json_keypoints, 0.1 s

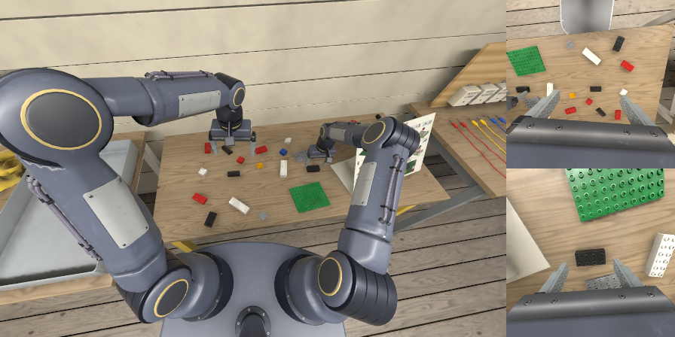R 595 -298 59, 0 0 -100, -9 100 0, 82. L 439 73 340, 0 0 -100, 0 100 0, 110. Base. Camera 44 1 835, 55 1 -83, 2 -100 0
{"right": {"points": [595.0, -298.9, 178.8, 599.3, -349.1, 58.6, 590.3, -247.5, 59.1]}, "left": {"points": [439.7, 73.0, 459.5, 439.5, 138.1, 339.6, 439.5, 8.1, 339.4]}, "base": [0.0, 0.0, 0.000]}

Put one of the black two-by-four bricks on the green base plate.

{"right": {"points": [594.1, -299.4, 157.8, 598.5, -349.5, 37.5, 589.1, -248.0, 38.1]}, "left": {"points": [439.8, 73.0, 459.4, 439.6, 138.1, 339.4, 439.7, 8.1, 339.4]}}
